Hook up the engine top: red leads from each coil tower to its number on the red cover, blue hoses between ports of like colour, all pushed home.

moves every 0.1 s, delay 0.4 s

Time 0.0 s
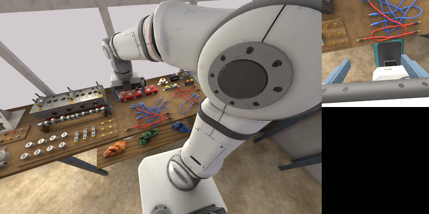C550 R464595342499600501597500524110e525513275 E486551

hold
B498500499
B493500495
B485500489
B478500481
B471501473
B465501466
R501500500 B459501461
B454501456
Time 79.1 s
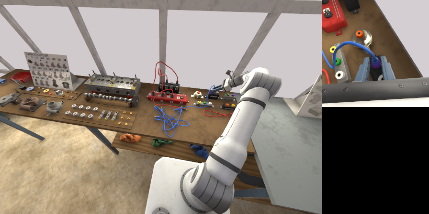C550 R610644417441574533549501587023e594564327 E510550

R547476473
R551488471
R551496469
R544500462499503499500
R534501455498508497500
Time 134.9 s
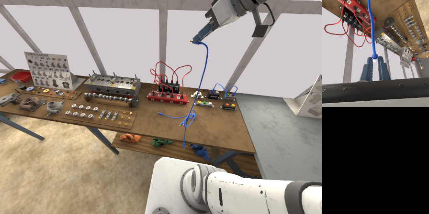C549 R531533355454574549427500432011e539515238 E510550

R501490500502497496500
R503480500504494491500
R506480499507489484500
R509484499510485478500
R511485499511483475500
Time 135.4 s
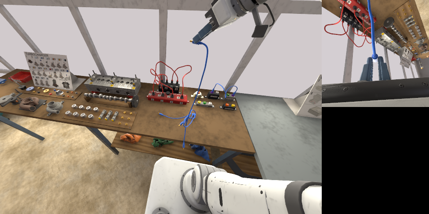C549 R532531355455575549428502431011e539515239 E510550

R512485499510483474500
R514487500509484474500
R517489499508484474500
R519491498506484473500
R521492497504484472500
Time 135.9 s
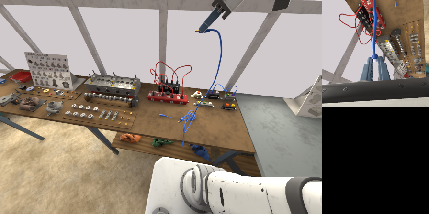C549 R536523354471580552452535419011e541514240 E510550

R522494497502485472500
R523496497500485472500
R524497497498485472500
R524498497496485472500
R523499496494485472500
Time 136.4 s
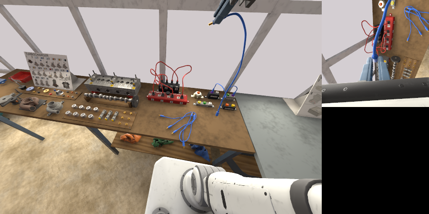C549 R547517353499583556507556418011e542514239 E510550

R523499495493486472500
R523498495492486472500
R523498496491487473500
R520497497491490478500
R515495498493493484500
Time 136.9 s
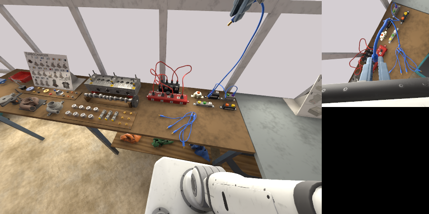C549 R558517351524581554551537422011e543515238 E510550

R508496499497496491500
R502499499
hold
hold
hold
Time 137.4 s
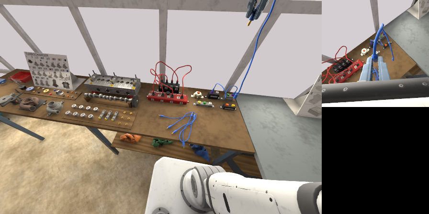C550 R568515349546574549573500432011e544515238 E510550

hold
hold
hold
hold
hold
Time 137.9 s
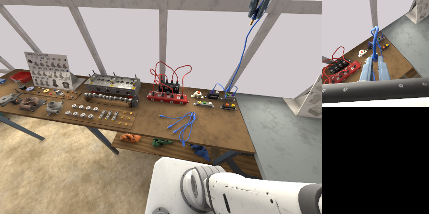C549 R568515349546574549573500432011e544515238 E510550

hold
hold
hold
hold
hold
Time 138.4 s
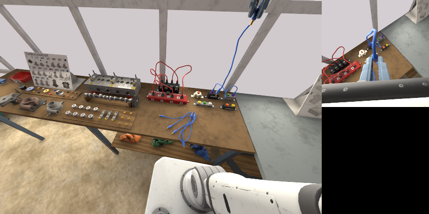C549 R568515349546574549573500432011e544515238 E510550

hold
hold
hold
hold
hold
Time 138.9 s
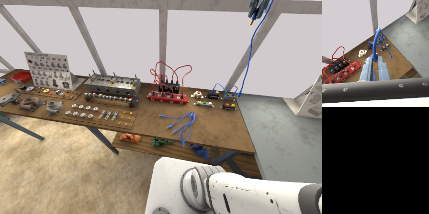C549 R568515349546574550573500432011e544515238 E510550

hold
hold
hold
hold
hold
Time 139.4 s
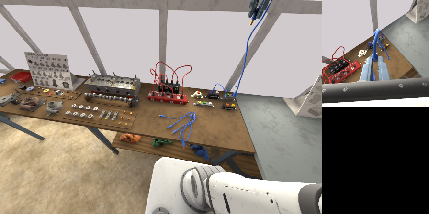C549 R568515349546574550573500432011e544515238 E510550

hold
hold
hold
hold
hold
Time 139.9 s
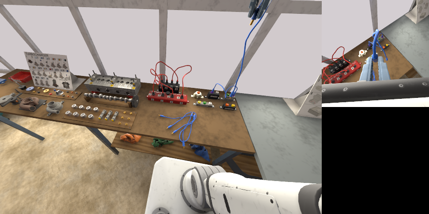C549 R568515349546574550573500432011e544515238 E510550

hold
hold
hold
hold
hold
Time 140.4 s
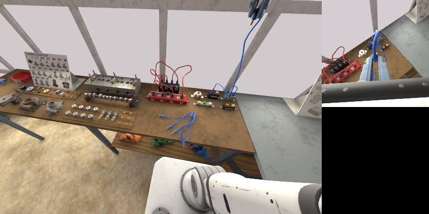C549 R568515349546574550573500432011e544515238 E510550

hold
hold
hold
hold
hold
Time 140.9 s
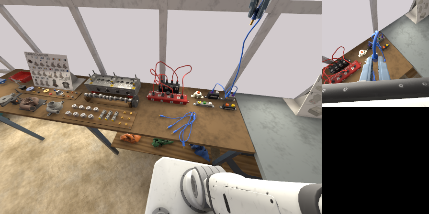C549 R568515349546574550573500432011e544515238 E510550

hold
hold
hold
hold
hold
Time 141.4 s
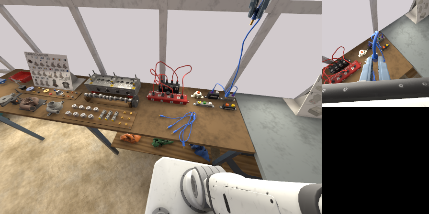C549 R568515349546574550573500432011e544515238 E510550

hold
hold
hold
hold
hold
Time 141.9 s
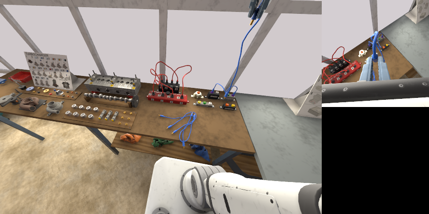C549 R568515349546574550573500432011e544515238 E510550

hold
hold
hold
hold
R508516495499502501500
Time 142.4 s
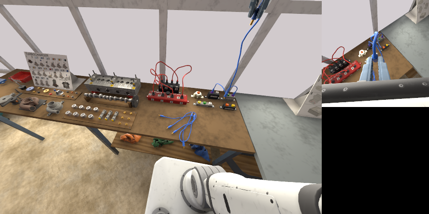C549 R568515349546574550573500432011e544515238 E510550

R517534491499505501500
R523546487499507501500
R525552484499507501500
R526556484499507502500
R526556484499508502500
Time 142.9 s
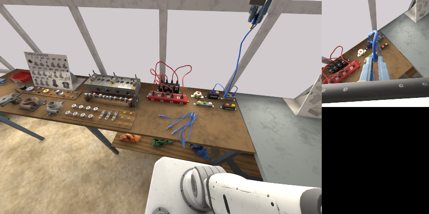C549 R572522348547575547571500430011e543515235 E510550

R526556484498508502500
R526556484498508502500
R526555484498508501500
R525555485499508501500
R523557490499508502500
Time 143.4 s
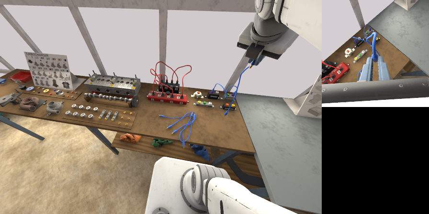C549 R586552339550577539561501420011e536518226 E510550

R521558496498508502500
R516557509499506501500
R511556520500503500500
R505553530500502500500
R501551537
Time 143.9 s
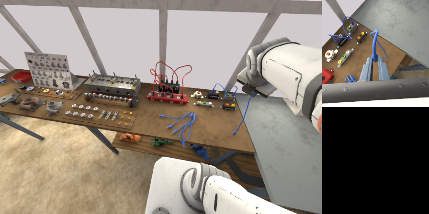C549 R600586334553580528547500412011e533516233 E510550

R500549540500501499500
R499547541
R497545544501498499500
R496543547502494499500
R494539551503487497500
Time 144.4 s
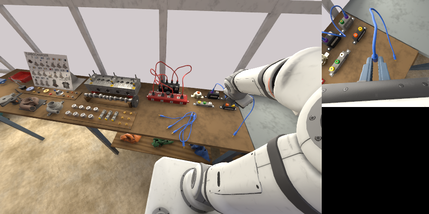C550 R602612349554580526544500410011e545513261 E510550

R493535554503482496500
R493533555504479496500
R495531552504479496500
R499527540503486498500
R503521527501494499500
